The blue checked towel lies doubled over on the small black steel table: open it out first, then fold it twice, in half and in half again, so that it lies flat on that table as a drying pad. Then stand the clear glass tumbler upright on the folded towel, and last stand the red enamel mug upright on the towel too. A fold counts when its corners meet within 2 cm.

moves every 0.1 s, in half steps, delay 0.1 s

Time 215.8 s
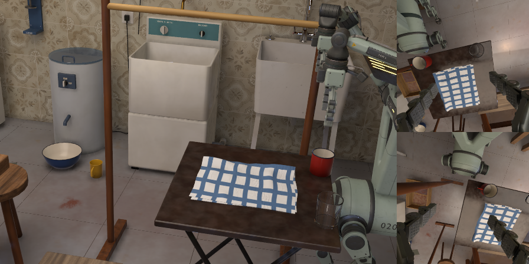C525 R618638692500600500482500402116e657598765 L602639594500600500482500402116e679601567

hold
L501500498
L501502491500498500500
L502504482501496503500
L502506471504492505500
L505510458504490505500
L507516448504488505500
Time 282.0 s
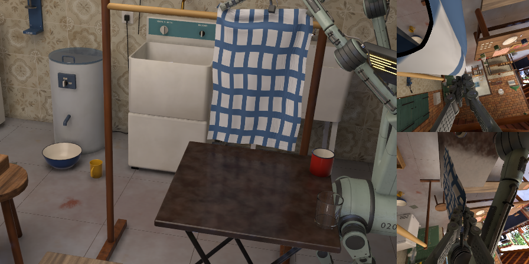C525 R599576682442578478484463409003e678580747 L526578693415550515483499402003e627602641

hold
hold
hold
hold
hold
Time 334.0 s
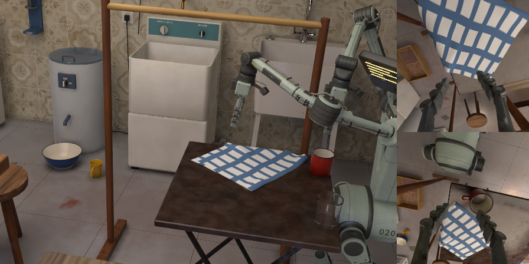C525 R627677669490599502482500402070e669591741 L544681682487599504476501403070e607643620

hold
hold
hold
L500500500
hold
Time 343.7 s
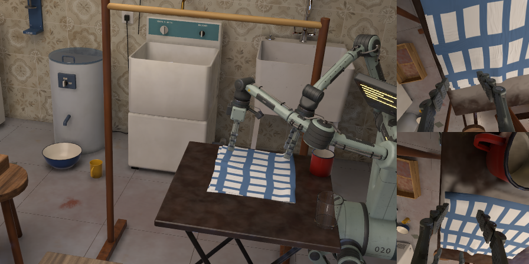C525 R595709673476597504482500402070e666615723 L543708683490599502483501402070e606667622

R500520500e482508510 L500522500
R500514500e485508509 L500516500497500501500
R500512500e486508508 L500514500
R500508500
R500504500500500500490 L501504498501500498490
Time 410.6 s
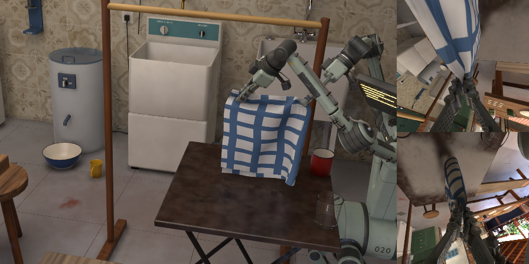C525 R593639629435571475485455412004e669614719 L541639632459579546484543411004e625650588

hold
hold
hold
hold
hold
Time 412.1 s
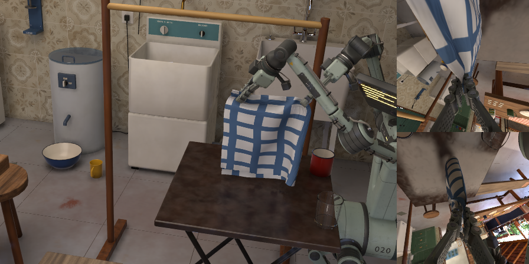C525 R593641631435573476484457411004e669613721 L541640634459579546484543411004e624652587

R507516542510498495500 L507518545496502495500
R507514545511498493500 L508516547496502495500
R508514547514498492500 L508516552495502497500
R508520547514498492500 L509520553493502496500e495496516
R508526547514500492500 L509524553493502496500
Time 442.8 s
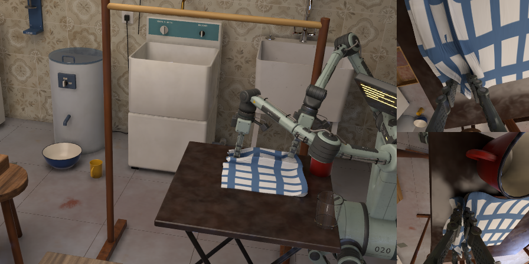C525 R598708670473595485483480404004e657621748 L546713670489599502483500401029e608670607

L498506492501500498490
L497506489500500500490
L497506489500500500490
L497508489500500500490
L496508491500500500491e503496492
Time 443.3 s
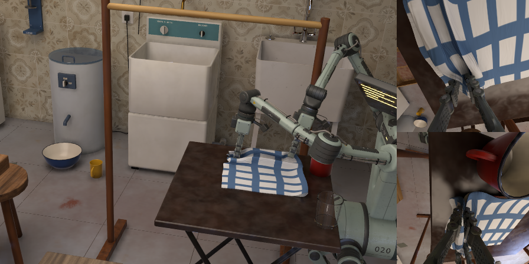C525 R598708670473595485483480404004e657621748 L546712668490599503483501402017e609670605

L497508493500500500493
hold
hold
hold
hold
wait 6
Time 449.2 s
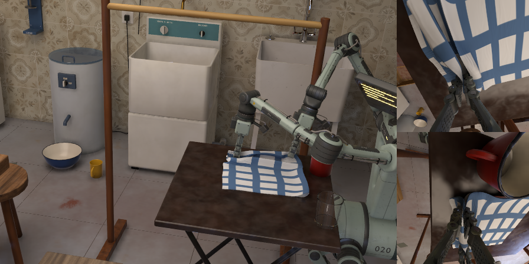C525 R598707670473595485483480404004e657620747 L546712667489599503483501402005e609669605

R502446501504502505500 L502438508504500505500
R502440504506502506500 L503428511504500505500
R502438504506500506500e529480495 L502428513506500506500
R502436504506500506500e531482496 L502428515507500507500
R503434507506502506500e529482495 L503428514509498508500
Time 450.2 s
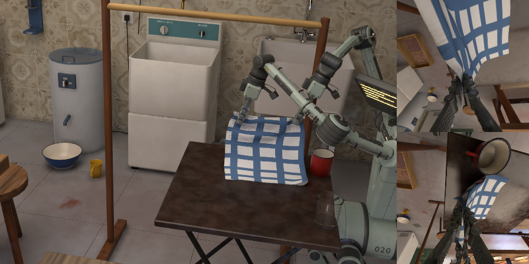C525 R600671673461592496483489402004e672611746 L547673675476595518483514402005e613654609

R504430509506502509500 L504428519511498509500e509474512
R501430510506502506500e498500499 L505430522511498509500e511472516
R500428507507500504500e492502497 L505432522509498508500e513470517
R500428507507500504500e501498491 L503432521508498510500
R502430508507500507500e512492481 L503432521510498511500
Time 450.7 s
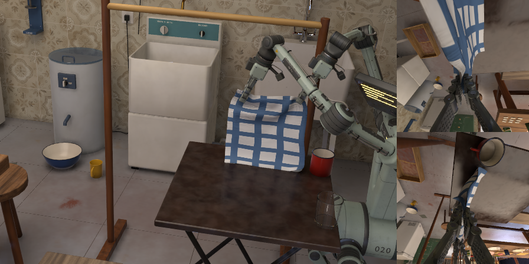C525 R600651676456590502483493402004e672611745 L549653681468591526483521404005e617645614

R503434507507500507500e515492479 L504436519511498509500
R501448506 L504450517507498507500
R500464504503500502500 L501468510504498505500
R499484502 L500484504
L499496502502500501500
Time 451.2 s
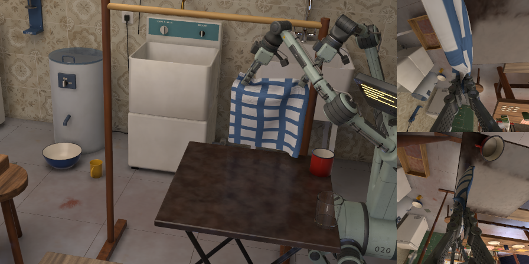C525 R601638677453588506483497402004e674610741 L550642685463588530484526405005e619641618

R500500500
hold
hold
hold
hold
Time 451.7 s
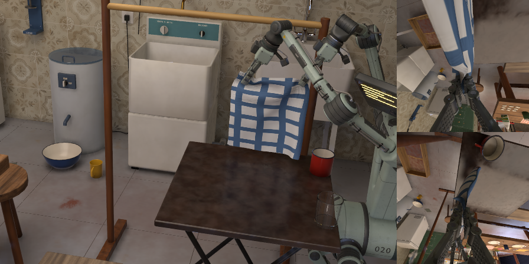C525 R601638677453588506483497402004e674610741 L550642685462587531483526405005e619641618

hold
hold
hold
hold
hold
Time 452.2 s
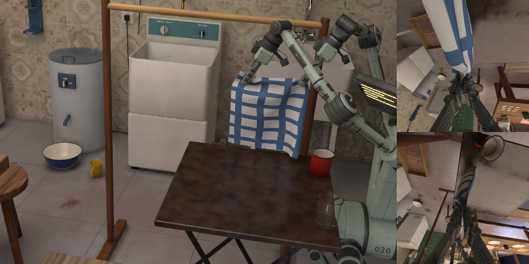C525 R601638677453588506483497402004e674610742 L550642685462587531483526405005e619641618

hold
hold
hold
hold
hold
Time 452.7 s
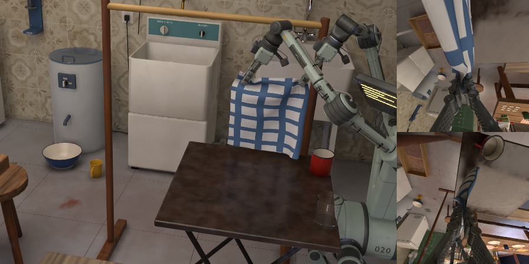C525 R601638677453588506483497402004e674610742 L550642685462587531483526405005e619641618

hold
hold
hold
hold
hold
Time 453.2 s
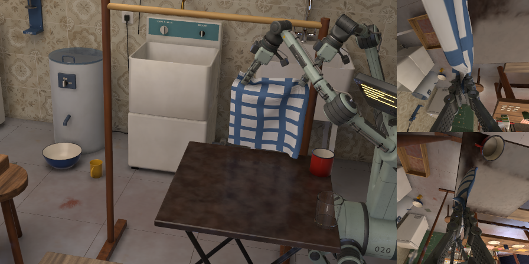C525 R601638677453588506483497402004e674610742 L550642685462587531483526405005e619641618

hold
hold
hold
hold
R503502521501500503500e500502526 L504502519506500501500
R509506543503500507500e502506550 L510504541511498502500
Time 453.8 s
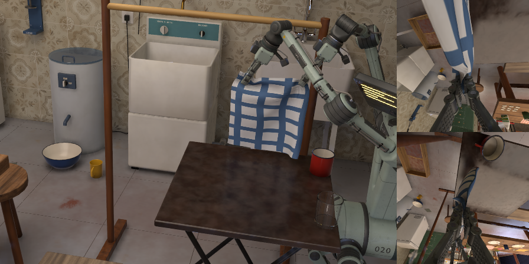C525 R601638678452588506483497402004e674610744 L550642685462587531483527405005e619641618

R512508557503500507500e510504560 L510506556512498503500
R512508560503500507500e508508564 L510506560514498504500
R512508560503500507500e504514566 L511508558516498505500
R512512560504502505500e508514559 L511514558517498503500
R509524553505500503500e513512551 L509526550514498500500
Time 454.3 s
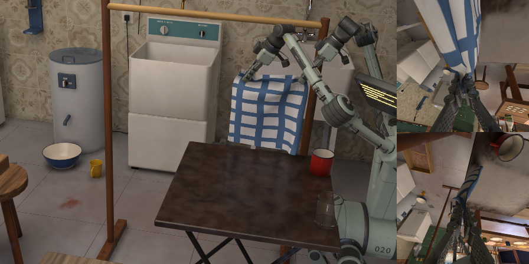C525 R604641693446584508483499401004e677613761 L553644701459581541484538409005e617644618

R507538542 L508536540513500498500
R504552524501500498500 L504550524507502497500
R502560508500502493500 L500558507503504495500
R500562500498502492500 L498562499503504492500
R498562499498500492500e486510508 L498562496503504492500e490532475
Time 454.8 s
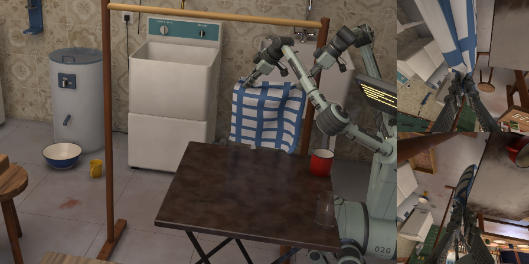C525 R605654701448585509482500402004e676617770 L554656708461579548485546412005e613653614

R499562497500500493500e486508503 L499562497503504492500
R500562496500500493500e483510504 L499562494503504492500
R499562494500500493500e482512503 L499564494501504494500
R498562496499500494500e480512502 L497564493501504494500
R499560494499500494500e480512502 L499562494501504491500
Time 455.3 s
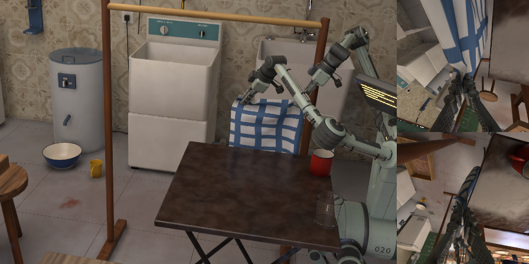C525 R605671700453588509482501402004e671619771 L553674707468580551484548414005e610662608

R499558494497500493500e479510499 L497560493503504492500
R500548496499500494500 L499550494501504494500
R500536496500500496500 L499538494500502496500
R501520498 L501520498
hold
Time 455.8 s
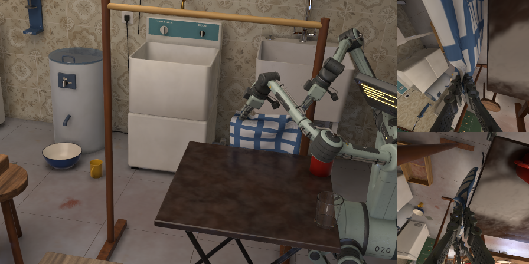C525 R604684699457590508482501402004e667622770 L553688706474581553485550415005e609669605

hold
hold
hold
hold
hold
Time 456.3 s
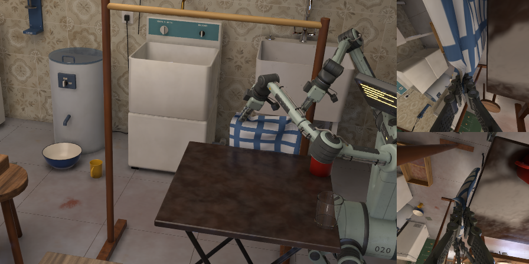C525 R605685699457590508482501402004e667622770 L553688706474581552485550415005e609669605

Re507496497
Re522482488
Re535468477
Re541464472
Re542468470
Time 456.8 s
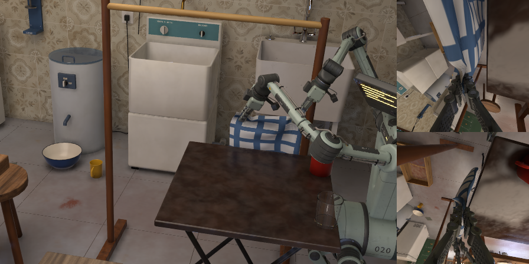C525 R604685699457590508482501402004e673616766 L553688706474581552485550415005e609669605

Re529480480
hold
hold
hold
hold
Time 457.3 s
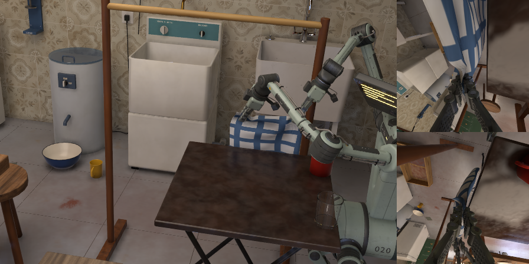C525 R605685699457590508482501402004e677613763 L553688706474581552485550415005e609669605

R496500476e480504487 L496500481497500501500
R490500451499500497500e459510472 L491498457494500501500
R486500432499500494500 L489498439492500502500
R485500425 L487498433490500501500
R486502421498500496500 L488498429487500502500
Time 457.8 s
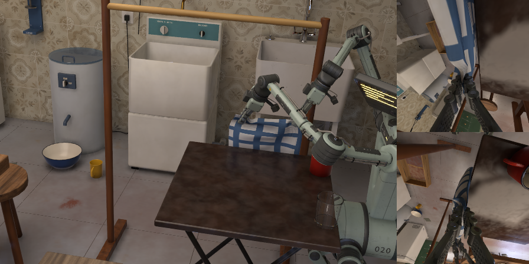C525 R602684688460591508482500402004e668615754 L551688696473583548484546412005e611669600

R487504419e468504433 L489500427486500500500e514490471
R486506421495498497500e475506435 L486502428486500500500e514488473
R486506421494498499500 L487502426486500500500
R486506421494500499500 L487506426484502499500
R486508421492500497500 L485504425484502499500
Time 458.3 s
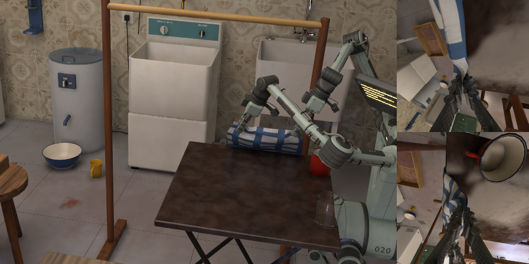C525 R598686665463593505482498402004e660618735 L548688675473589537484534407005e614667592

R486510421491500499500 L485506425484500499500
R486510421490500501500e483518444 L485508425484500499500
R486510421487498502500e485518448 L487508423482500498500
R486512421486498500500e484522454 L485510422483500497500
R485512425483500501500e484524462 L485514422483502497500
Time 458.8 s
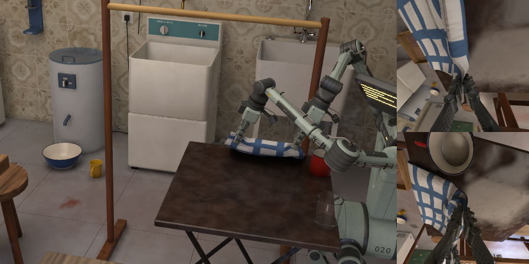C525 R594689643464593496482489402004e654624720 L544690654474594523483519403005e617667587

R486512428482500503500e485522467 L487512426483502497500
R489510442485498502500e489518476 L489508442485500498500
R493506458487498502500 L491506457489500498500
R497504479 L495504478494500499500
hold
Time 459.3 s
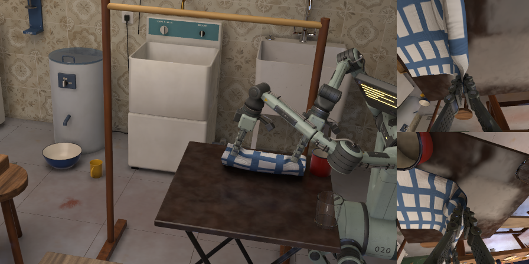C525 R592691627463592484483477404004e651628713 L540693638477597512482508402005e618667585

hold
hold
L500500500
hold
Re507494497
Re523484486
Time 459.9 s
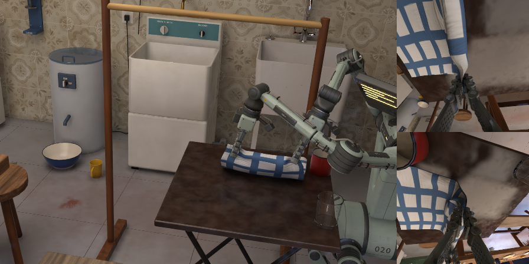C525 R591691627463591484483476404004e652628713 L540693638477597511483508402005e618667586

Re535478477
Re539476475
Re540478473
R500500500e539484472
Re526490481
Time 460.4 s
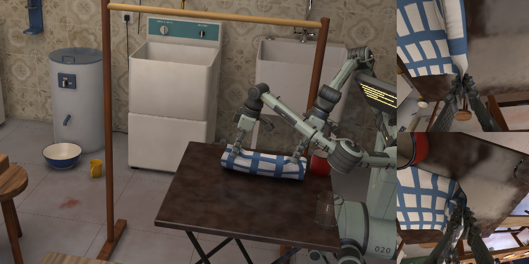C525 R591691627463591484483476404004e662622706 L540693638477597511483508402005e618667586

hold
hold
hold
R503500521502500497500e492498521 L506502518501500498500
R510502541506500494500e485496540 L510502537504500498500
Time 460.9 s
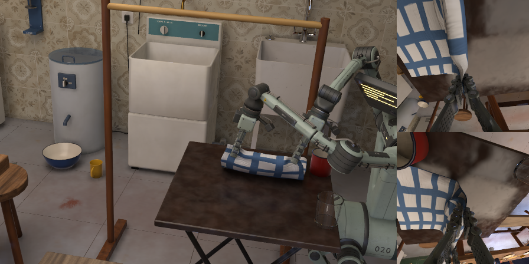C525 R592691628463592484483477404004e662621707 L540693638478597512483508402005e618667586

R510502551507500493500e482496548 L510504549504500498500
R512504552509498494500e482498548 L511504547505500496500
R511506554511498493500e481500545 L512506550506502494500e490496520
R512508552511500493500e482502541 L511508547506502494500e491496518
R512510552511500493500 L511510547506500494500
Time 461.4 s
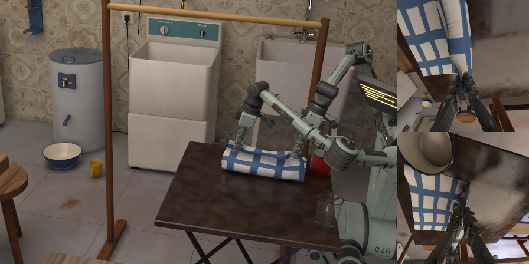C525 R595692642469595491483486403004e658621720 L544694651481597516482513402005e615666591

R512512552512500491500 L512512545506500494500
R512516552512500491500 L512514545505500496500
R512518550511500493500 L512516545505500496500
R510516541510500495500 L509514539504500498500
R509512531508500495500 L506512528504502498500
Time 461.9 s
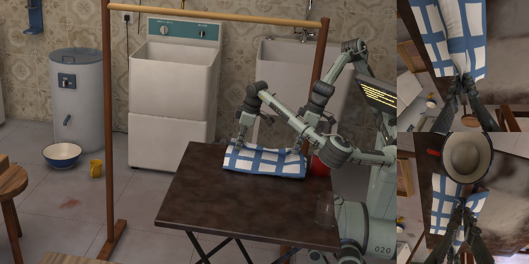C525 R598696656475597501482497402004e657620726 L547698664486597520483518403005e613668596

R506508518 L505508515
R500502507503500499500
hold
L498500499
hold
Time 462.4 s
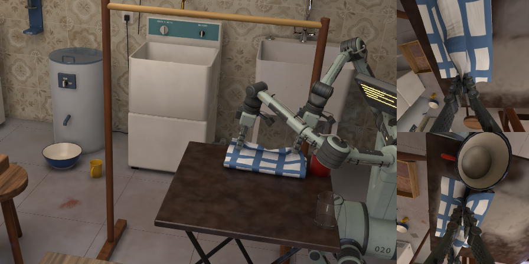C525 R599698659477597505483500402004e657620727 L547699666487597522483519403005e612669596

hold
hold
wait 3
Re515492488
Re532480471
R501500498e543476461
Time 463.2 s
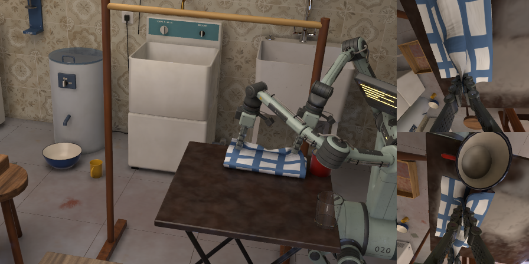C525 R599698659477597505483500402004e660618724 L547699666487597522483519403005e612669596

Re546480456
Re545484455 L500500500
Re538488462
hold
hold
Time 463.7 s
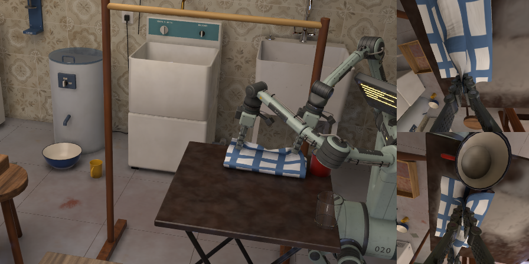C525 R599698659477597504483500402004e670614715 L547699666487597522483519403005e612669596

R499500502
hold
hold
R502502508503500499500 L502500508502500501500
R505502515 L504502517504500500500
R506506518503500499500e495498516 L504506519506500499500
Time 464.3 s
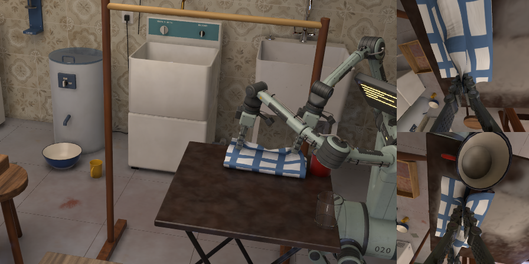C525 R599698660477597506483502402004e670614715 L548699668486596523483520404005e612669596

R505510515506500499500e488502516 L504512517
R501516506504500498500e482508510 L502516508501500498500
R500518496500500496500e478512505 L499520497497500498500
R497518489498500496500e475514506 L497520486492500497500
R496516483496500495500e474514505 L497518482492500497500
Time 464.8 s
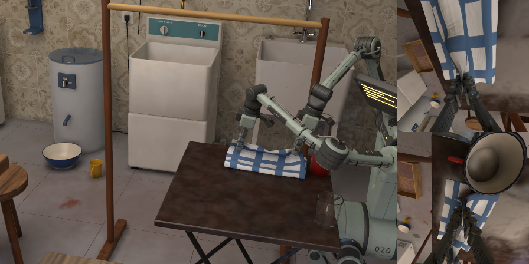C525 R600702662479598507483504402004e665616718 L548703669488597523483521404005e611671597

R497516482493500496500e472514506 L496518481491500499500
R497516482495500497500e477514507 L496518481491500499500
L497510489
L499502494497500501500
hold
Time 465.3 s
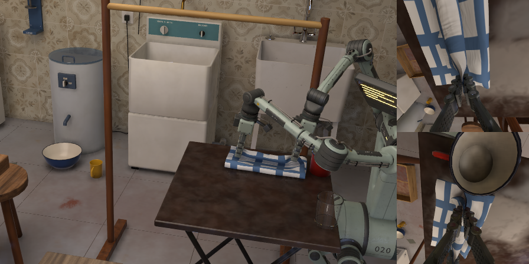C525 R599705658482598504483501402004e661619719 L547707665489598517483515403005e611671597

R500500500
hold
hold
R502504508497500498500 L501502510494500499500
R502506515e487502532 L503504518488502500500
R502510515496500500500e483506534 L503510518486502500500
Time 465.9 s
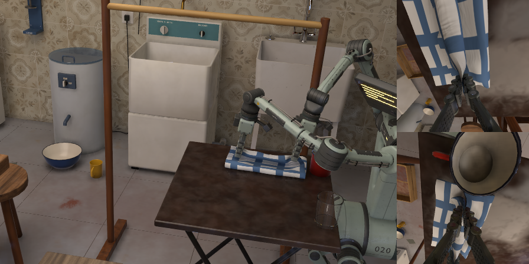C525 R599706660482598503483499402004e659619722 L547707667489599513483511402005e610670600

R502514508494500499500e486506529 L501514510486500500500
R500516504495500497500e488506519 L500518504486498500500
R499514502497500498500 L499518502488500500500
R501510498 L499510497493500500500
hold
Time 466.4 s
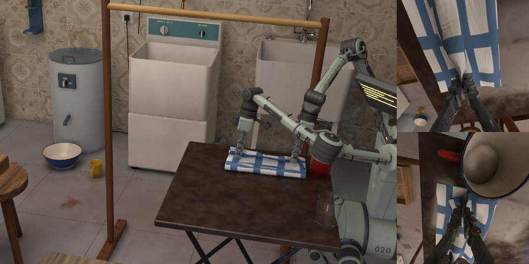C525 R599709661484599498483496402004e657620727 L548711669489599501483499402005e609669605

L500500500
hold
R499502497
R500506493501500498500
R499510490502500497500
R497512489504500498500
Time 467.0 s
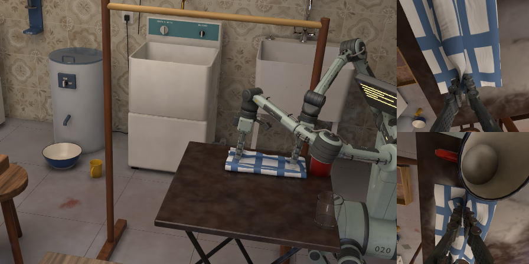C525 R599710660484599499483496402004e656621725 L548711668488599500483498401005e609669605

R498512492504500498500e483516494
R499514497504500498500e480516502
R500514500e483512504
L500500500
hold
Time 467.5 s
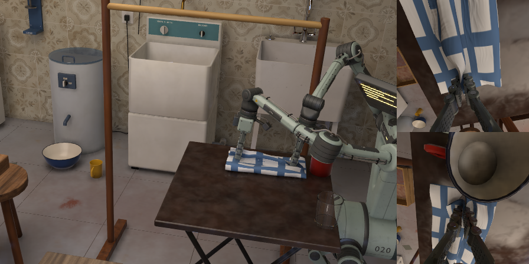C525 R599712659485599502482499402004e652624725 L548711668488599500483498401005e609669605

R500508500
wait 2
L497500493
L497500486497500501500
L496500481494500501500
L496500481494500501500
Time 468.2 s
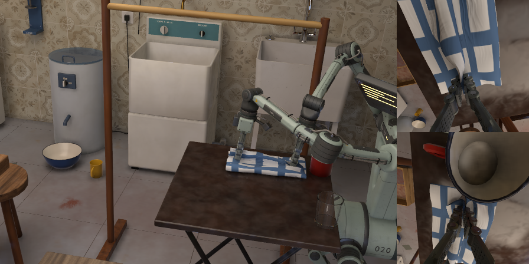C525 R599712659485599502482499402004e652624725 L547711666488599499483497402005e609669604

Le505490496
hold
hold
L498502499
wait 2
L498502499
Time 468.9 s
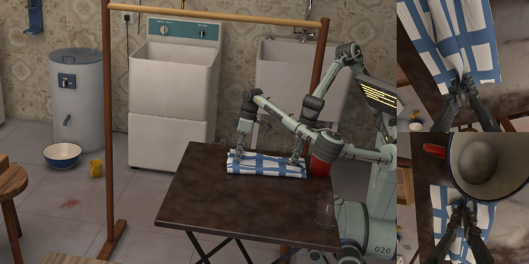C525 R599712659485599502482499402004e652624725 L547711664488599497483495402005e610668604

hold
L498502499
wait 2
R502506504504500498508
R503504507507500497517
R504504509
R504502512503500499526
R503502511500500500500
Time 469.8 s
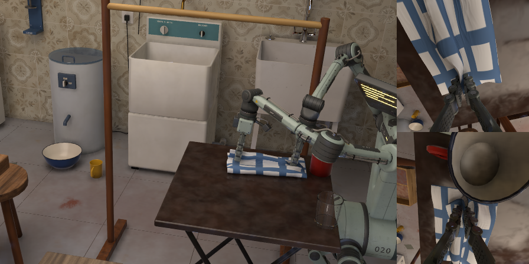C525 R599712660486599504482502402015e653624724 L547711664488599497483495402005e610668604

R503502511500500500518
R503502511
R502502508
R501502506
hold
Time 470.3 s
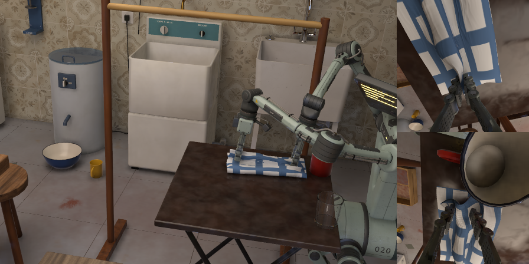C525 R600712663486599504483502402038e653623727 L547711664488599497483495402005e610668604

hold
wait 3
R501504506500500500511
R503504511500500500522
R502504515
R502506513
